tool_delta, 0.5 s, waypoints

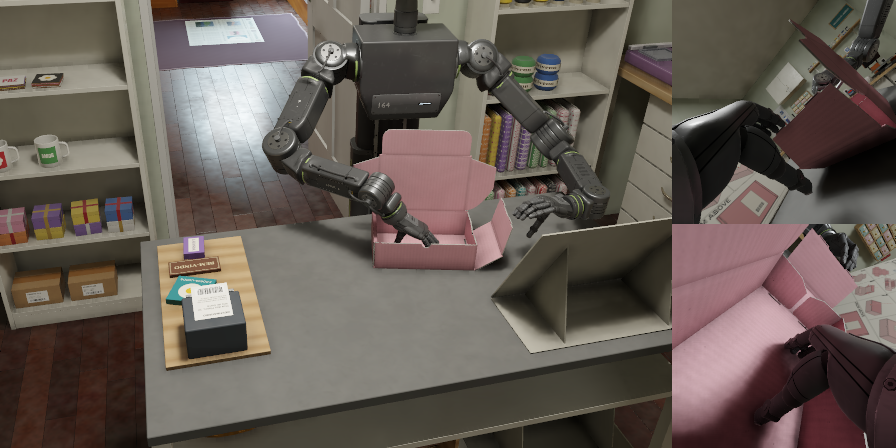R 207 961 1446, 2 100 -1, 100 -2 -6, 81, tips 13 -10 103, 17 89 104, 3 90 105, -10 90 102, -23 87 86. L 472 883 1457, -74 59 -33, 54 81 24, 76, tips 13 5 105, 18 -83 105, 3 -84 105, -10 -84 103, -23 -84 88. Base. Camera 975, 1 52 85, 100 -1 0

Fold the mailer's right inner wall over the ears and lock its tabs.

R500499506503501500500t500499500i500500500m499499501l500501499 L497504501499500500499t500499500i500500500m500500500r500500500l500500500 B500500500
